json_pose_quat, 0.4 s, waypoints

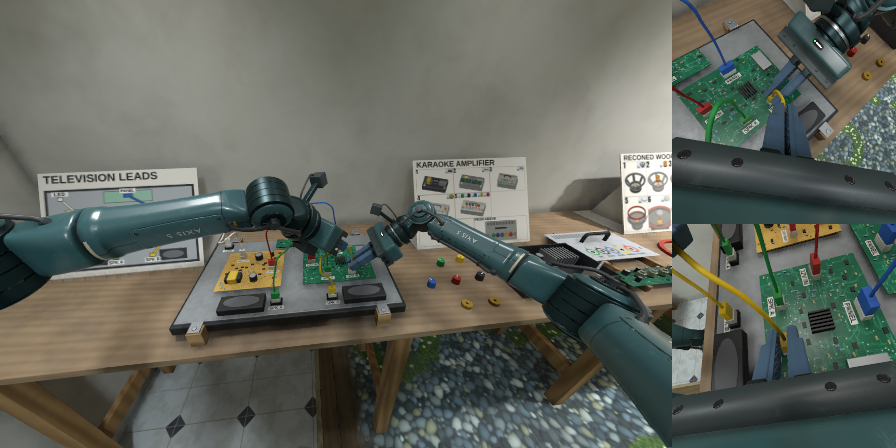R 560 -112 79, 2 78 -62, 100 -1 1, 9. L 512 -70 177, 44 -56 -70, -78 -62 1, 2. Base. Camera 117 -11 462, 86 -11 -51, -13 -99 0
{"right": {"position": [0.560, -0.112, 0.079], "rotation": [0.301, -0.638, -0.635, -0.314], "gripper": 0.009}, "left": {"position": [0.512, -0.070, 0.177], "rotation": [0.171, 0.831, -0.401, 0.346], "gripper": 0.002}, "base": [0.000, 0.000, 0.000]}

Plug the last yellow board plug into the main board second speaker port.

{"right": {"position": [0.561, -0.115, 0.078], "rotation": [0.298, -0.643, -0.638, -0.303], "gripper": 0.000}, "left": {"position": [0.513, -0.070, 0.176], "rotation": [0.171, 0.831, -0.401, 0.345], "gripper": 0.000}}
